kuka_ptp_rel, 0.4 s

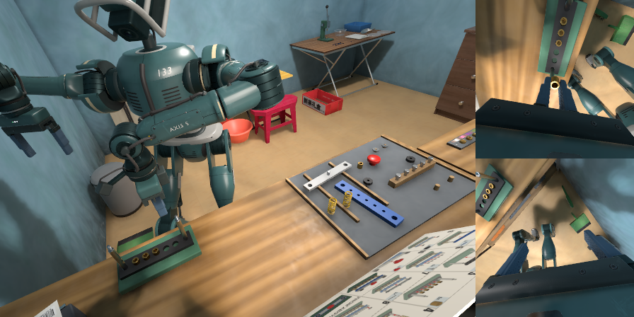R joints 127 66 -103 126 -65 98 -119, 329 -255 310, 0 0 -100, 0 -100 0, 110. L joints 101 27 -102 100 99 -81 12, 441 76 185, -1 0 -100, -86 -51 1, 16. Torso joints 328. Base. Camera 826 359 623, -79 -13 -60, -7 99 -13

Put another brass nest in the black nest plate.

R: PTP_REL {A1 -0.10, A2 0.04, A3 -0.07, A4 0.12, A5 -0.14, A6 -0.13, A7 0.04}
L: PTP_REL {A1 -7.77, A2 -6.46, A3 -4.59, A4 -8.03, A5 -5.83, A6 7.03, A7 -0.68}
L: GRIP(8.8)
SET_torso({t1 1.1})
